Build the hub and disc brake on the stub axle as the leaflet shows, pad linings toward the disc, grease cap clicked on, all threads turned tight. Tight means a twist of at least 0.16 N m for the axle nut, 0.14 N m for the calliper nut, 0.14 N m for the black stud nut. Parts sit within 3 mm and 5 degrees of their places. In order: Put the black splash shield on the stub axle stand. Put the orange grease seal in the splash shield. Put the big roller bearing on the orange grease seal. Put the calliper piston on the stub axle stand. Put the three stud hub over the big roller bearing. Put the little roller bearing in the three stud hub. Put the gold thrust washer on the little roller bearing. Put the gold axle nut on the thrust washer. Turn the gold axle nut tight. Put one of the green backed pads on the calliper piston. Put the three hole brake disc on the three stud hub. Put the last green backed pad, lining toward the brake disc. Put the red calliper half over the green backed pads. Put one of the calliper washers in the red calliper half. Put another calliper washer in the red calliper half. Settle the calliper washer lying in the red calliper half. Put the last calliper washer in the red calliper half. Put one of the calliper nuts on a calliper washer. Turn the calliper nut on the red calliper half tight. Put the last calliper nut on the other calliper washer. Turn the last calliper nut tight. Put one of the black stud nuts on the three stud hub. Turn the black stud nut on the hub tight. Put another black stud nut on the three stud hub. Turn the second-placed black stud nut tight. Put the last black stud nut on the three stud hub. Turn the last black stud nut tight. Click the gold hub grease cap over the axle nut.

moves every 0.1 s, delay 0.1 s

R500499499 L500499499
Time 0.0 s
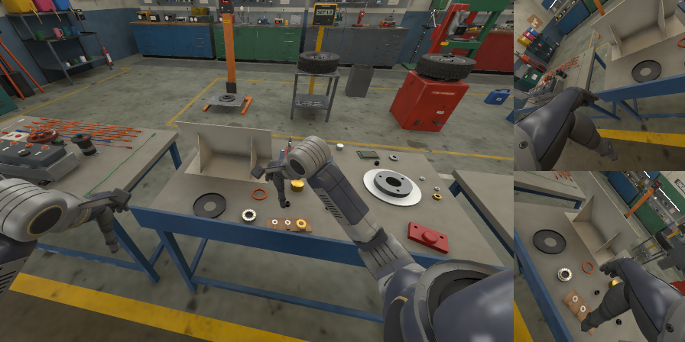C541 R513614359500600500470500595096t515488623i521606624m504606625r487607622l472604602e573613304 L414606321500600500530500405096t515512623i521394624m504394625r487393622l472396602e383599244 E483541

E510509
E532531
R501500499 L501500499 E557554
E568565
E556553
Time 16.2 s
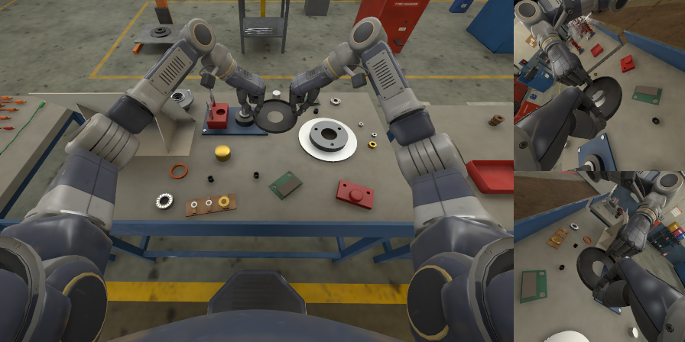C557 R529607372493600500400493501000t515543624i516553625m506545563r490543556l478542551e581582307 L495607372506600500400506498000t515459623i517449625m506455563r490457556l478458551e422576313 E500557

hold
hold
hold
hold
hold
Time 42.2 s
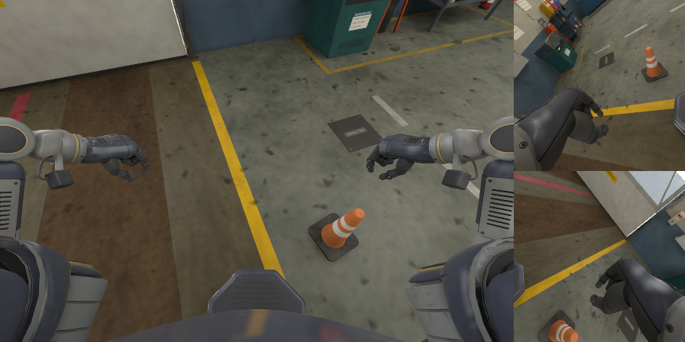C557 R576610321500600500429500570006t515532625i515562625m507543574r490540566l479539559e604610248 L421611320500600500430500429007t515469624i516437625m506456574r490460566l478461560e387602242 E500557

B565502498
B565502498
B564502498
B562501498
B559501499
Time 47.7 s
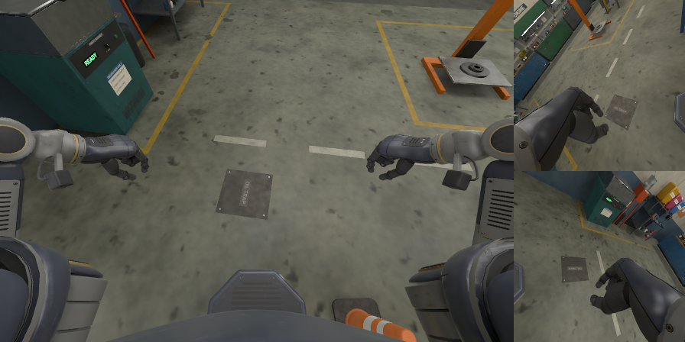C557 R576610320500600500429500570006t515532625i515562625m507543574r490540566l479539559e604610247 L421611319500600500430500429007t515469624i516437625m506456574r490460566l478461560e387602241 E500557

B527503477
B523503481
B518502484
B514501488
B509501493
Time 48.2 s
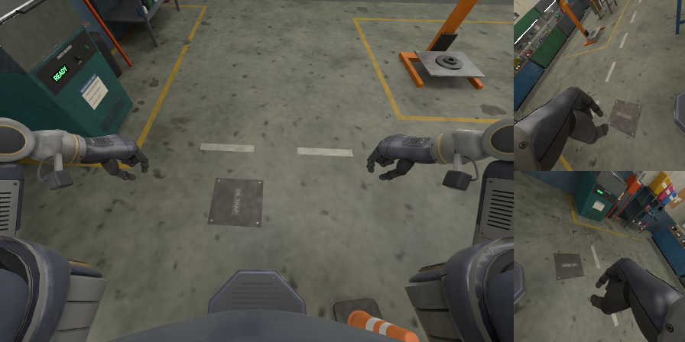C557 R576610320500600500429500570006t515532625i515562625m507543574r490540566l479539559e604610247 L421611319500600500430500429007t515469624i516437625m506456574r490460566l478461560e387602241 E500557

B504500497
B502500498
B505499496
B509499492
B514498488
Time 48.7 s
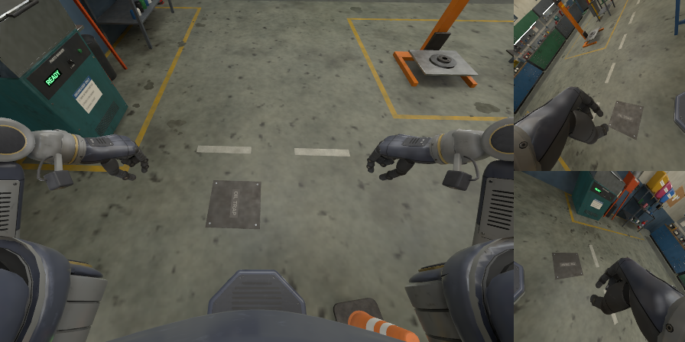C557 R576610321500600500429500570006t515532625i515562625m507543574r490540566l479539559e604610249 L421610320500600500430500429007t515469624i516437625m506456574r490460566l478461560e387602242 E500557

B519497484
B523496481
B527495478
B530494475
B534494471
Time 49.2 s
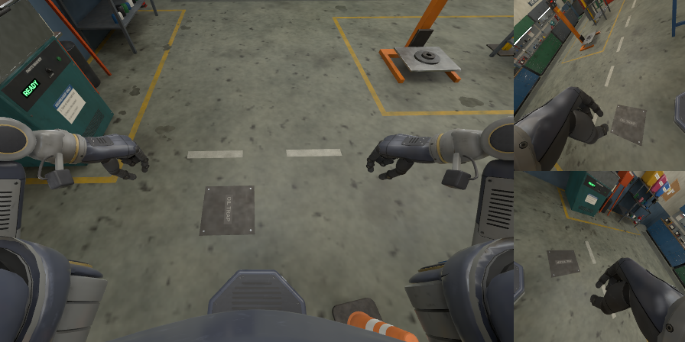C557 R576610321500600500429500570006t515532625i515562625m507543574r490540566l479539559e605610248 L421611320500600500430500429007t515469624i516437625m506456574r490460566l478461560e387602242 E500557

B537493468
B541492465
B545492462
B548491459
B550490457
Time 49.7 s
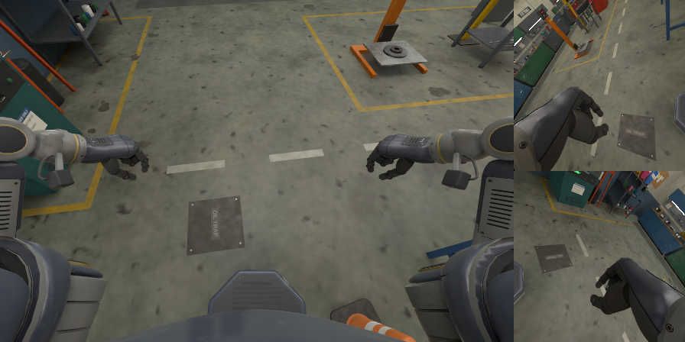C557 R576610321500600500429500570006t515532625i515562625m507543574r490540566l479539559e605610249 L421611320500600500430500429007t515469624i516437625m506456574r490460566l478461560e387602242 E500557

B553489455
B556489453
B558489451
B559488449
B561487447
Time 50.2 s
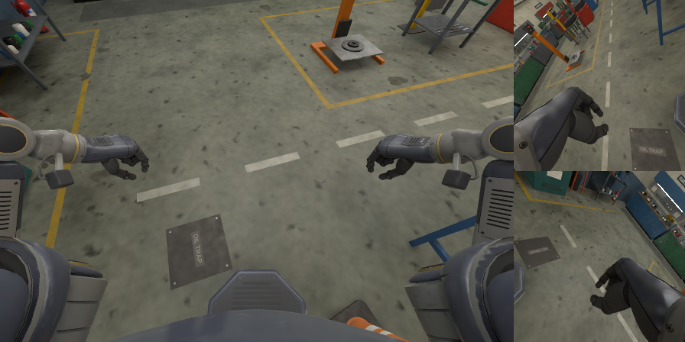C557 R576610321500600500429500570006t515532625i515562625m507543574r490540566l479539559e605610248 L421611320500600500430500429007t515469624i516437625m506456574r490460566l478461560e387602242 E500557

B563487446
B564487445
B565487444
B566486444
B566486444
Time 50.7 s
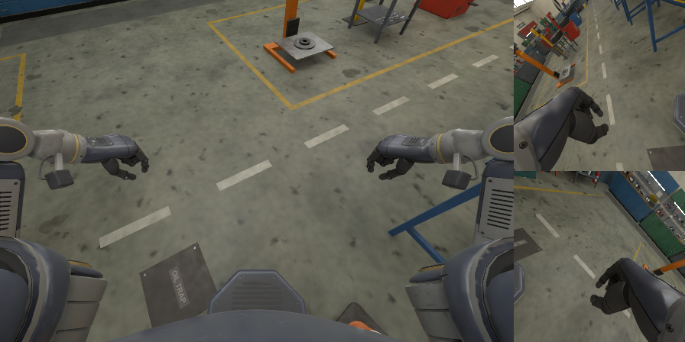C557 R576610321500600500429500570006t515532625i515562625m507543574r490540566l479539559e605610248 L421611320500600500430500429007t515469624i516437625m506456574r490460566l478461560e387602241 E500557

B566486444
B566486443
B566486444
B565487445
B564487446
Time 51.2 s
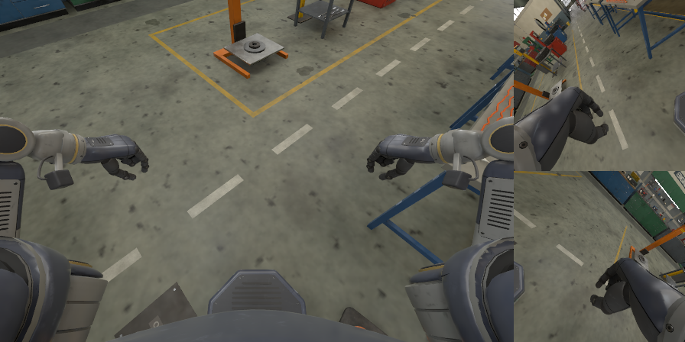C557 R576610320500600500429500570006t515532625i515562625m507543574r490540566l479539559e605610248 L421611320500600500430500429007t515469624i516437625m506456574r490460566l478461560e387602241 E500557

B562487446
B560488448
B559488450
B557489452
B555489453
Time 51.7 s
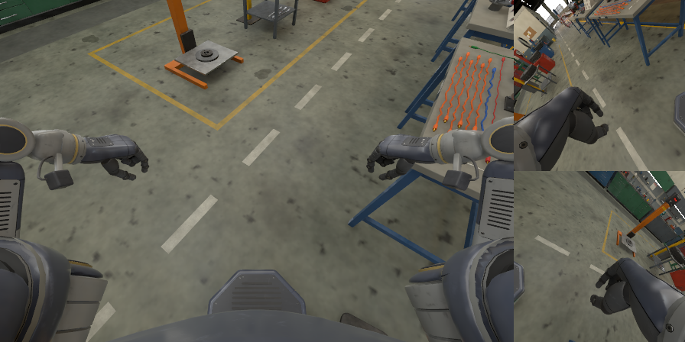C557 R576610320500600500429500570006t515532625i515562625m507543574r490540566l479539559e605610248 L421611320500600500430500429007t515469624i516437625m506456574r490460566l478461560e387602241 E500557

B552490455
B549490458
B546491461
B543492463
B540493466
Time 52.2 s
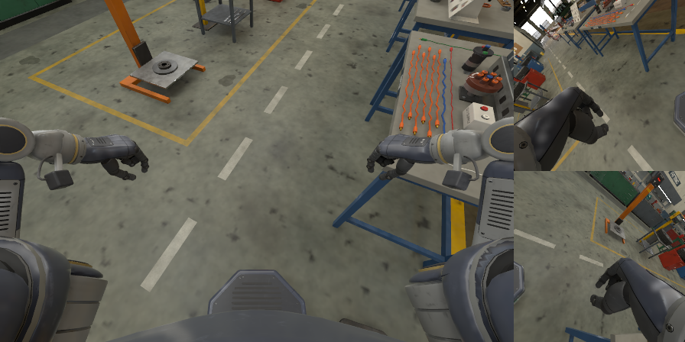C557 R576610320500600500429500570006t515532625i515562625m507543574r490540566l479539559e604610247 L421611319500600500430500429007t515469624i516437625m506456574r490460566l478461560e387602241 E500557

B536493469
B532494473
B529495476
B525496479
B520497482
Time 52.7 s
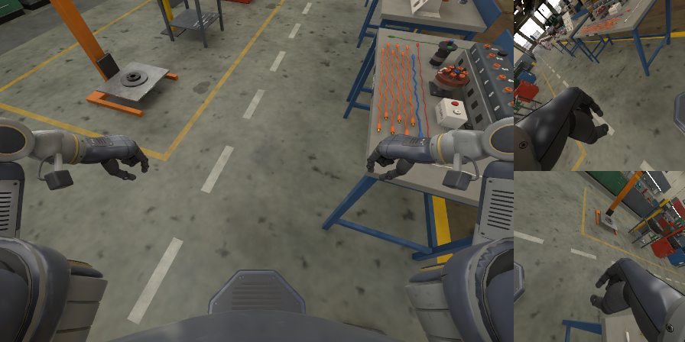C557 R576610320500600500429500570006t515532625i515562625m507543574r490540566l479539559e604610247 L421611319500600500430500429007t515469624i516437625m506456574r490460566l478461560e387602241 E500557

B516497486
B512498490
B508499494
hold
B503500499
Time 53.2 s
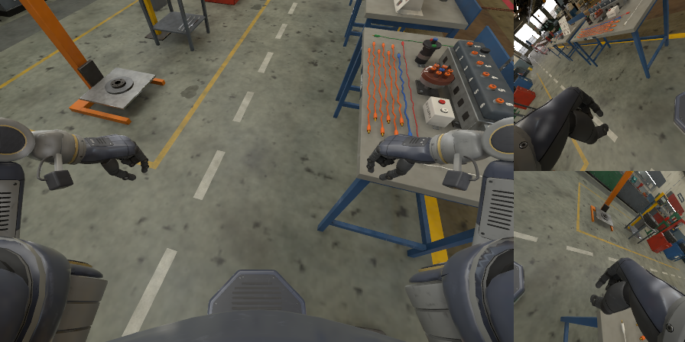C557 R576610320500600500429500570006t515532625i515562625m507543574r490540566l479539559e604610247 L421611319500600500430500429007t515469624i516437625m506456574r490460566l478461560e386602241 E500557

B505501499
B510503498
B515504497
B520505496
B524506496
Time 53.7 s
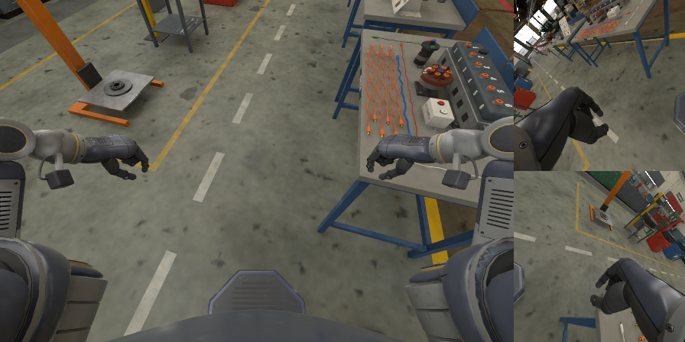C557 R576610321500600500429500570006t515532625i515562625m507543574r490540566l479539559e604610249 L421610320500600500430500429007t515469624i516437625m506456574r490460566l478461560e386602242 E500557

B527508495
B531509494
B535510493
B540510493
B543511493
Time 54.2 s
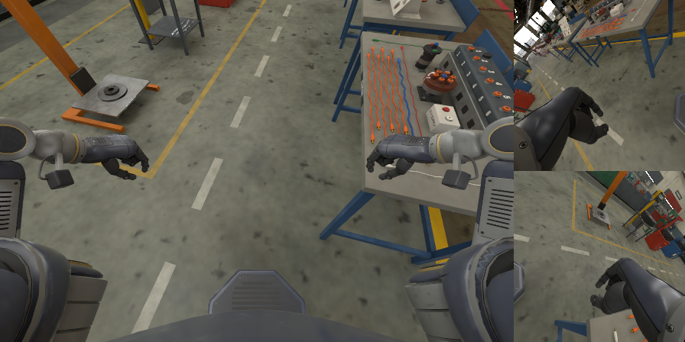C557 R576610321500600500429500570006t515532625i515562625m507543574r490540566l479539559e604610249 L421611320500600500430500429007t515469624i516437625m506456574r490460566l478461560e387602242 E500557

B547512492
B550513491
B552514490
B555515490
B558515489
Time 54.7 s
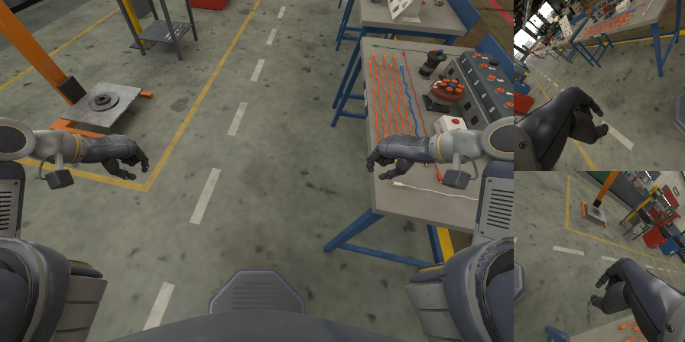C557 R576610321500600500429500570006t515532625i515562625m507543574r490540566l479539559e604610248 L421611320500600500430500429007t515469624i516437625m506456574r490460566l478461560e387602242 E500557

B560516489
B561516489
B563517489
B565517488
B566517488
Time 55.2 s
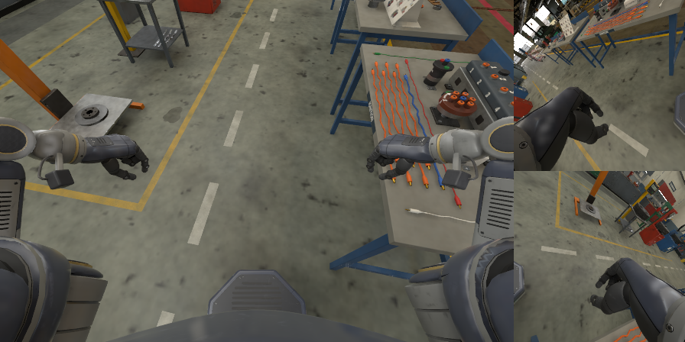C557 R576610321500600500429500570006t515532625i515562625m507543574r490540566l479539559e604610248 L421611320500600500430500429007t515469624i516437625m506456574r490460566l478461560e387602242 E500557

B566517488
B566517488
B567518488
B567518488
B566517488
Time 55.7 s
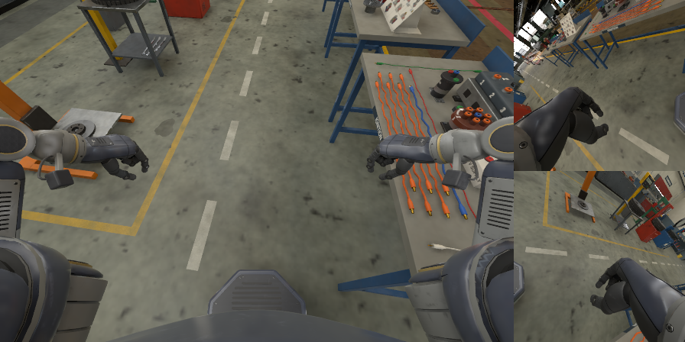C557 R576610321500600500429500570006t515532625i515562625m507543574r490540566l479539559e604610248 L421611320500600500430500429007t515469624i516437625m506456574r490460566l478461560e387602241 E500557

B565516488
B563517488
B562517489
B560516489
B559515489
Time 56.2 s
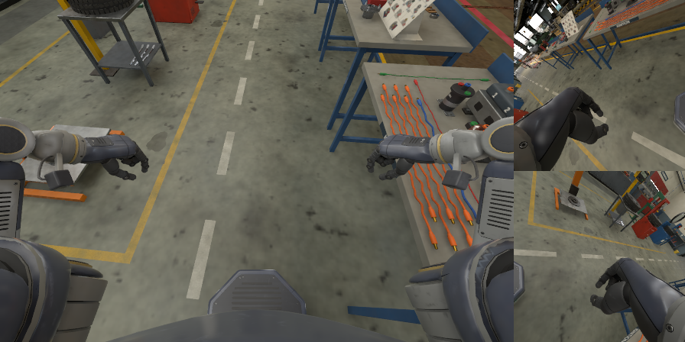C557 R576610320500600500429500570006t515532625i515562625m507543574r490540566l479539559e603610251 L421611320500600500430500429007t515469624i516437625m506456574r490460566l478461560e386602245 E500557

B556515490
B554514491
B551513491
B548513491
B544512491
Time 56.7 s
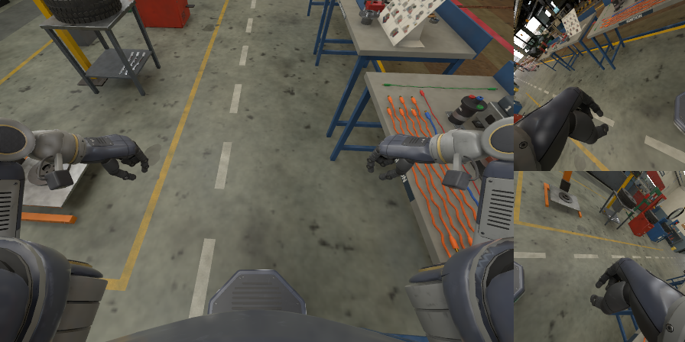C557 R576610320500600500429500570006t515532625i515562625m507543574r490540566l479539559e605610248 L421611319500600500430500429007t515469624i516437625m506456574r490460566l478461560e387602241 E500557

B540511492
B537510493
B533509494
B529507495
B525506496
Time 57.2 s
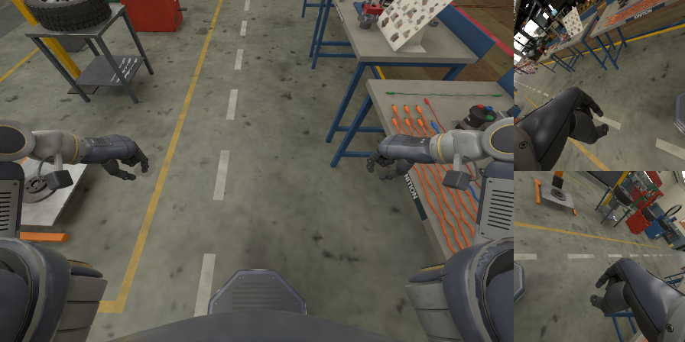C557 R576610320500600500429500570006t515532625i515562625m507543574r490540566l479539559e604610249 L421611319500600500430500429007t515469624i516437625m506456574r490460566l478461560e386602243 E500557

B521506496
B516505497
B512503498
B507502499
hold
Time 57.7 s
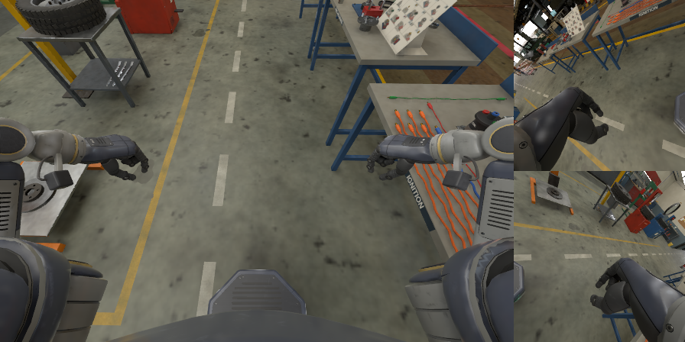C557 R576610320500600500429500570006t515532625i515562625m507543574r490540566l479539559e605610247 L421611319500600500430500429007t515469624i516437625m506456574r490460566l478461560e387602241 E500557

hold
hold
hold
hold
hold
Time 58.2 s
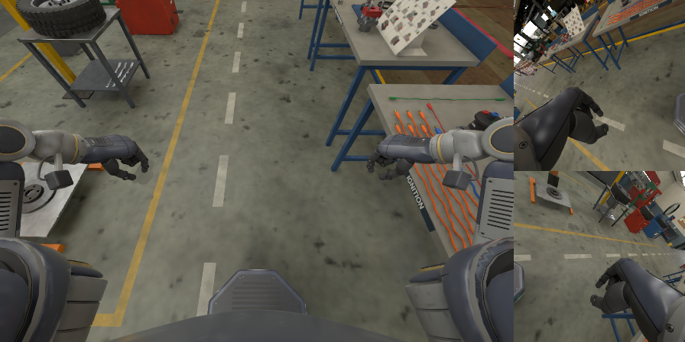C557 R576610321500600500429500570006t515532625i515562625m507543574r490540566l479539559e604610248 L421611320500600500430500429007t515469624i516437625m506456574r490460566l478461560e387602242 E500557

B503500500
B507500500
B512500500
B517499500
B522499500
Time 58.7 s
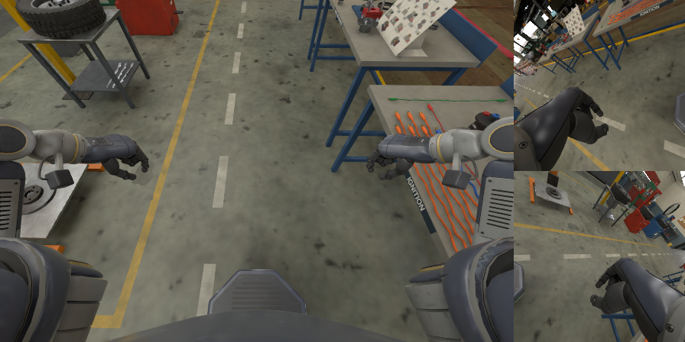C557 R576610321500600500429500570006t515532625i515562625m507543574r490540566l479539559e604610249 L421611320500600500430500429007t515469624i516437625m506456574r490460566l478461560e387602242 E500557

B527499500
B532499500
B536499501
B540499501
B543499500
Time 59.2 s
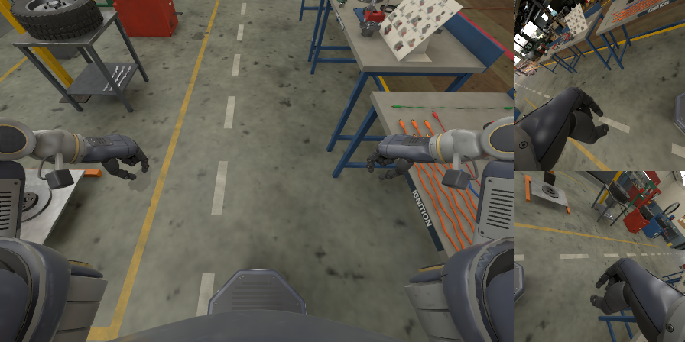C557 R576610321500600500429500570006t515532625i515562625m507543574r490540566l479539559e604610249 L421611320500600500430500429007t515469624i516437625m506456574r490460566l478461560e387602242 E500557

B547498500
B551498500
B554498501
B557499500
B559498500
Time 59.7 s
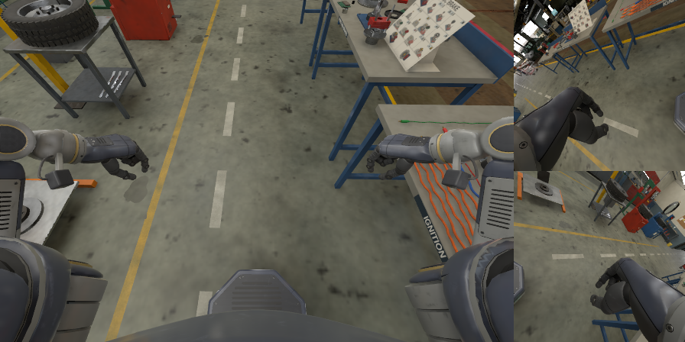C557 R576610321500600500429500570006t515532625i515562625m507543574r490540566l479539559e604610248 L421611320500600500430500429007t515469624i516437625m506456574r490460566l478461560e387602242 E500557

B561498500
B563498501
B565498501
B566498501
B566498500
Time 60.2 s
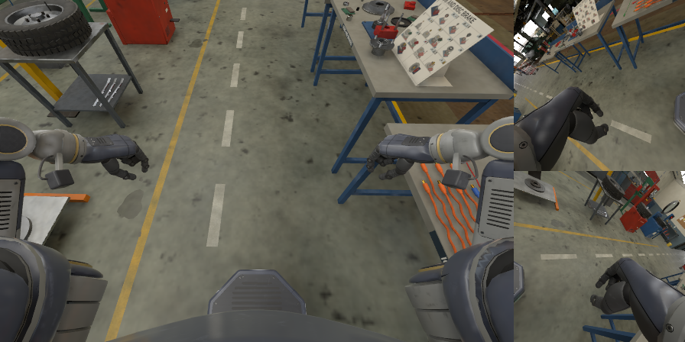C557 R576610321500600500429500570006t515532625i515562625m507543574r490540566l479539559e604610248 L421611320500600500430500429007t515469624i516437625m506456574r490460566l478461560e387602242 E500557

B566498500
B566498500
B566498501
B565498501
B564498501
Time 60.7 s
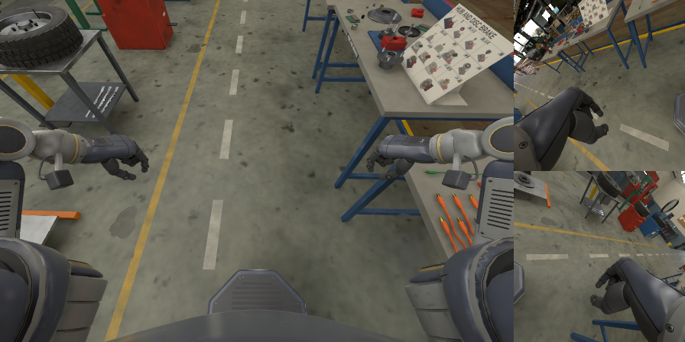C557 R576610320500600500429500570006t515532625i515562625m507543574r490540566l479539559e604610248 L421611320500600500430500429007t515469624i516437625m506456574r490460566l478461560e387602241 E500557

B562498500
B560498500
B557499500
B555499501
B552498501
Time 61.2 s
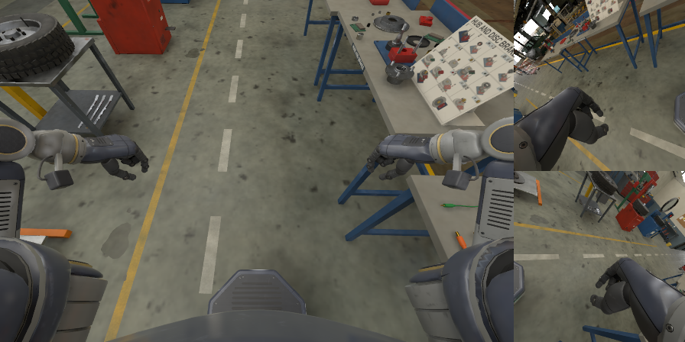C557 R576610320500600500429500570006t515532625i515562625m507543574r490540566l479539559e604610248 L421611319500600500430500429007t515469624i516437625m506456574r490460566l478461560e387602241 E500557

B549498500
B545499500
B541499500
B537499500
B533499500
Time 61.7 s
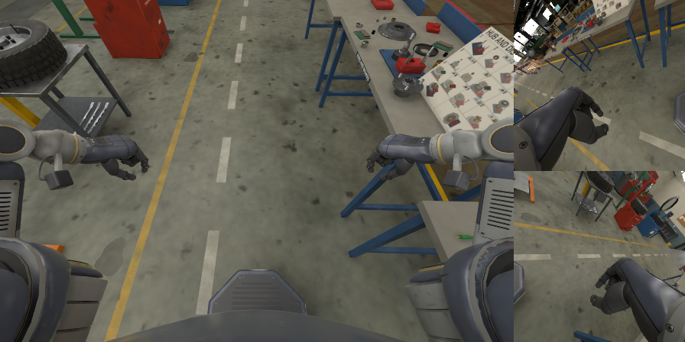C557 R576610320500600500429500570006t515532625i515562625m507543574r490540566l479539559e604610247 L421611319500600500430500429007t515469624i516437625m506456574r490460566l478461560e387602240 E500557

B529499500
B524499500
B519499500
B514500501
B509500501
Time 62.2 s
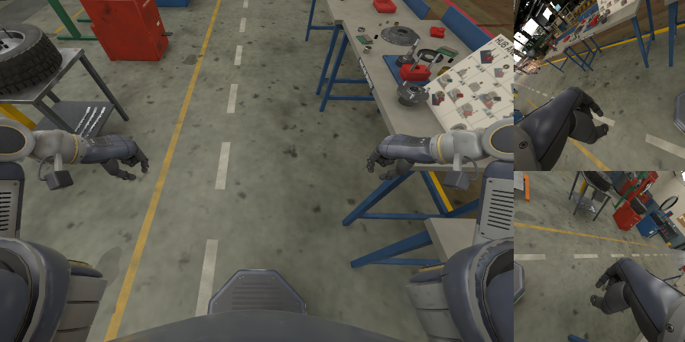C557 R576610320500600500429500570006t515532625i515562625m507543574r490540566l479539559e604610247 L421611319500600500430500429007t515469624i516437625m506456574r490460566l478461560e387602240 E500557

hold
B502500499
B506500499
B511499500
B516499501
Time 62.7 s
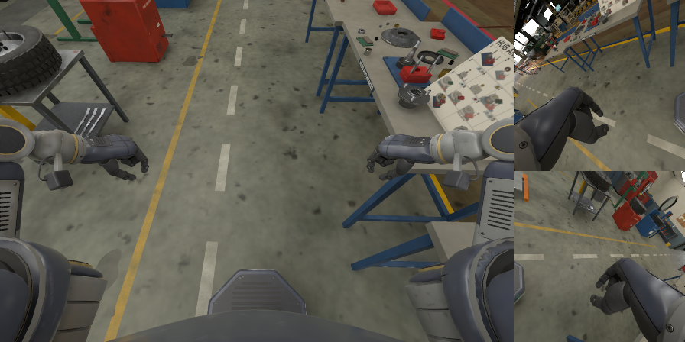C557 R576610321500600500429500570006t515532625i515562625m507543574r490540566l479539559e604610249 L421610320500600500430500429007t515469624i516437625m506456574r490460566l478461560e387602242 E500557

B522499500
B527499500
B531499500
B535499500
B539499500
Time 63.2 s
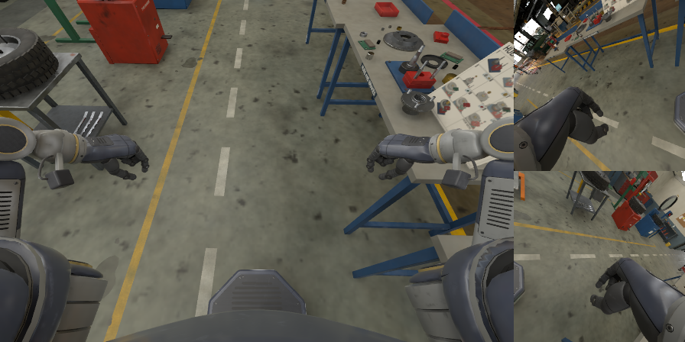C557 R576610321500600500429500570006t515532625i515562625m507543574r490540566l479539559e604610248 L421611320500600500430500429007t515469624i516437625m506456574r490460566l478461560e387602242 E500557

B543499500
B547499500
B550498500
B553498500
B556498500
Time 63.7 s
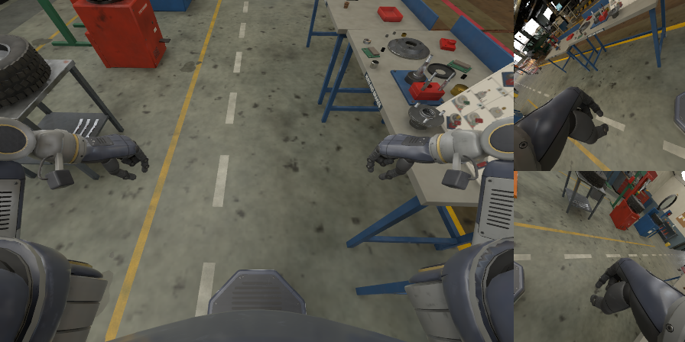C557 R576610321500600500429500570006t515532625i515562625m507543574r490540566l479539559e605610248 L421611320500600500430500429007t515469624i516437625m506456574r490460566l478461560e387602242 E500557

B559499500
B561498500
B562498500
B564498500
B565498500
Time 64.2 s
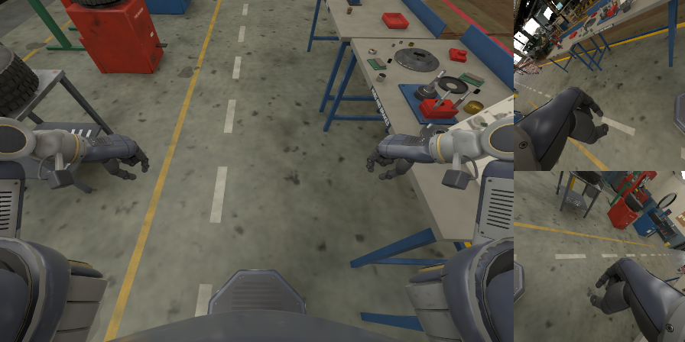C557 R576610321500600500429500570006t515532625i515562625m507543574r490540566l479539559e605610248 L421611320500600500430500429007t515469624i516437625m506456574r490460566l478461560e387602241 E500557

B566498500
B566498500
B565498500
B565498500
B564498500
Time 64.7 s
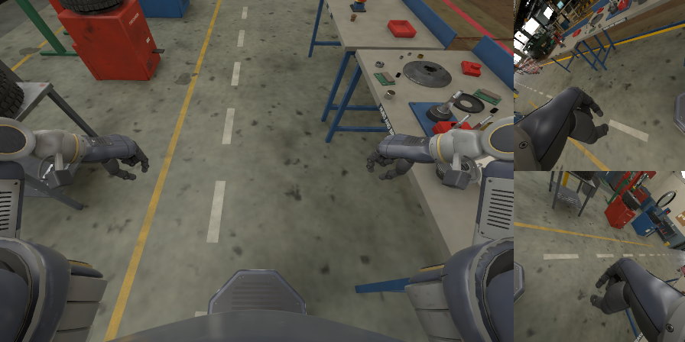C557 R576610320500600500429500570006t515532625i515562625m507543574r490540566l479539559e604610248 L421611320500600500430500429007t515469624i516437625m506456574r490460566l478461560e387602241 E500557

B563498500
B561498500
B559498500
B556498500
B553499500
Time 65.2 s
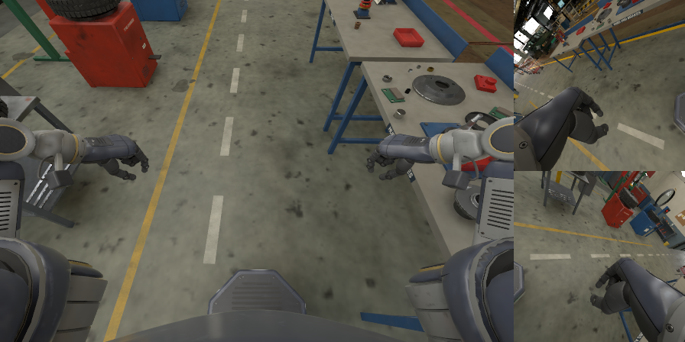C557 R576610320500600500429500570006t515532625i515562625m507543574r490540566l479539559e604610248 L421611320500600500430500429007t515469624i516437625m506456574r490460566l478461560e387602241 E500557

B550499500
B547499500
B544498500
B540498500
B535499500
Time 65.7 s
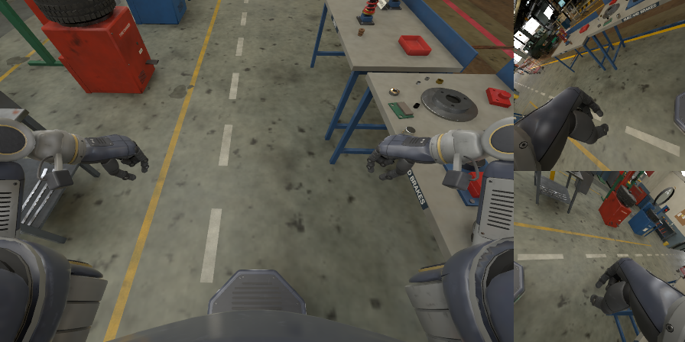C557 R576610320500600500429500570006t515532625i515562625m507543574r490540566l479539559e605610248 L421611319500600500430500429007t515469624i516437625m506456574r490460566l478461560e387602241 E500557

B531499500
B526499500
B521500500
B516500500
B512500500
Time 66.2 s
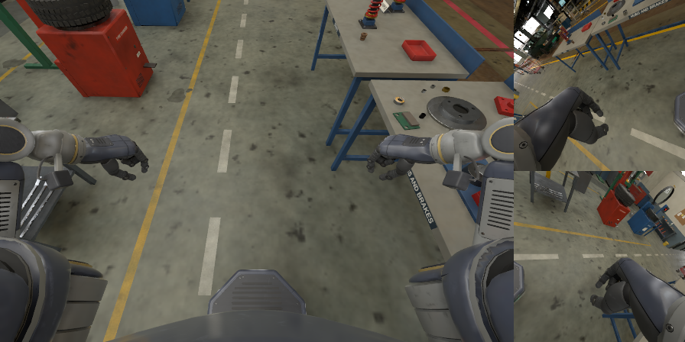C557 R576610320500600500429500570006t515532625i515562625m507543574r490540566l479539559e604610247 L421611319500600500430500429007t515469624i516437625m506456574r490460566l478461560e387602240 E500557

B507499500
B503500499
B503501496
B507503491
B512505486
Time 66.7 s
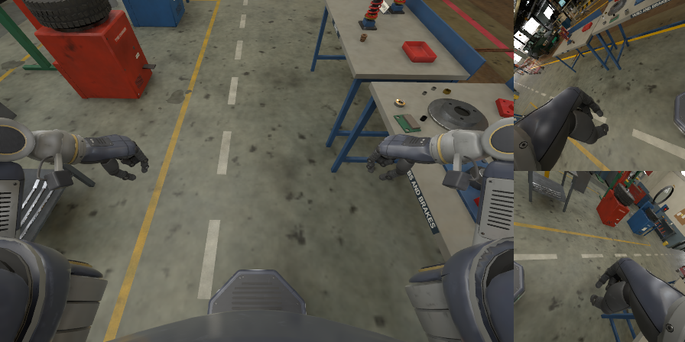C557 R576610320500600500429500570006t515532625i515562625m507543574r490540566l479539559e604610248 L421610320500600500430500429007t515469624i516437625m506456574r490460566l478461560e386602241 E500557

B516507481
B520509476
B525510471
B529511466
B532512461
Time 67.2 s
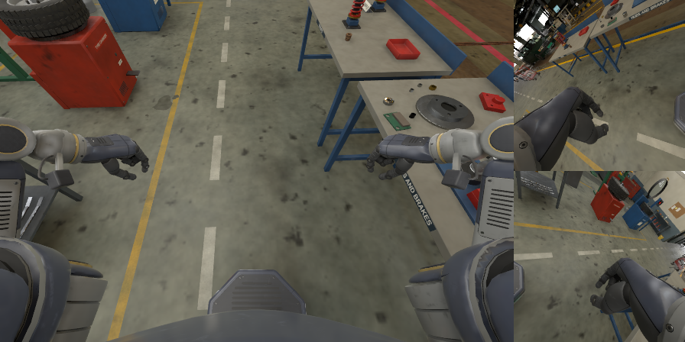C557 R576610321500600500429500570006t515532625i515562625m507543574r490540566l479539559e604610249 L421611320500600500430500429007t515469624i516437625m506456574r490460566l478461560e387602242 E500557

B536514456
B540515452
B544516448
B547517444
B550519441
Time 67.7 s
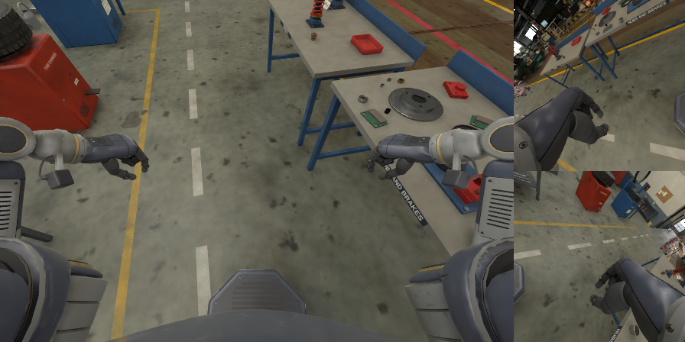C557 R576610321500600500429500570006t515532625i515562625m507543574r490540566l479539559e605610249 L421611320500600500430500429007t515469624i516437625m506456574r490460566l478461560e387602242 E500557

B552520437
B555520434
B558520431
B561521428
B563522425
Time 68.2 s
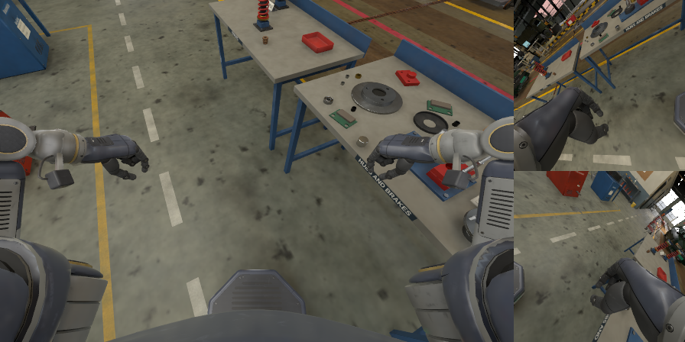C557 R576610321500600500429500570006t515532625i515562625m507543574r490540566l479539559e605610249 L421611320500600500430500429007t515469624i516437625m506456574r490460566l478461560e387602242 E500557

B564523424
B565523423
B567523421
B568524419
B568524419
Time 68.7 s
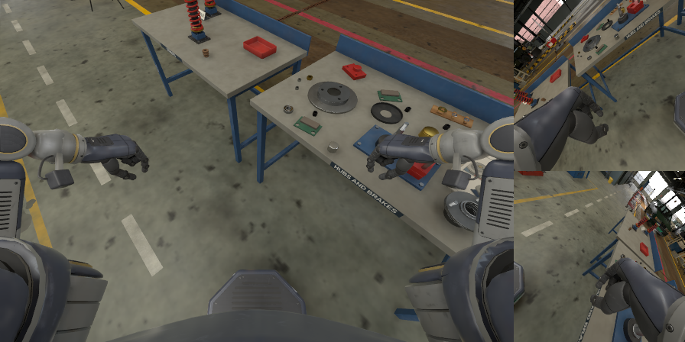C557 R576610321501600500429500570006t515532625i515562625m507543574r490540566l479539559e605610249 L421611320501600500430500429007t515469624i516437625m506456574r490460566l478461560e387602242 E500557

B569524419
B569523419
B569523418
B568523419
B567524420
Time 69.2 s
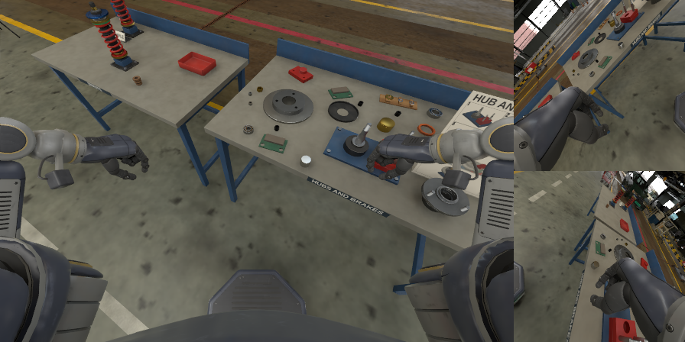C557 R576610321501600500429500570006t515532625i515562625m507543574r490540566l479539559e605610248 L421611320501600500430500429007t515469624i516437625m506456574r490460566l478461560e387602242 E500557

B566523422
B564523424
B563522426
B561522427
B559521430
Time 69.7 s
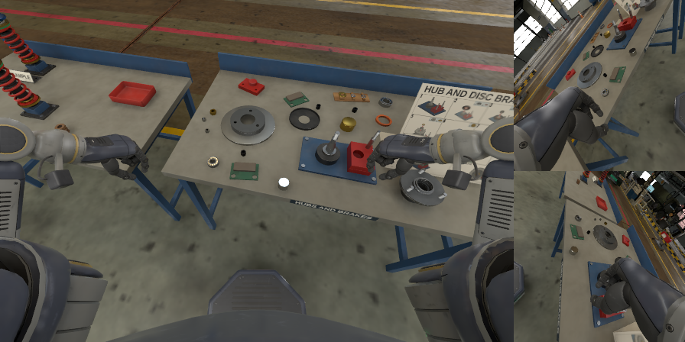C557 R576610320501600500429500570006t515532625i515562625m507543574r490540566l479539559e605610248 L421611320500600500430500429007t515469624i516437625m506456574r490460566l478461560e387602241 E500557

B556520433
B554519436
B551519439
B547518443
B544516447
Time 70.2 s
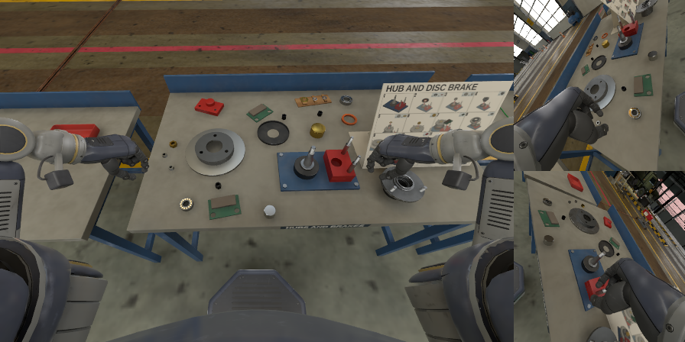C557 R576610320500600500429500570006t515532625i515562625m507543574r490540566l479539559e605610248 L421611320500600500430500429007t515469624i516437625m506456574r490460566l478461560e387602241 E500557

B541515451
B537514455
B533513460
B530512465
B526511469
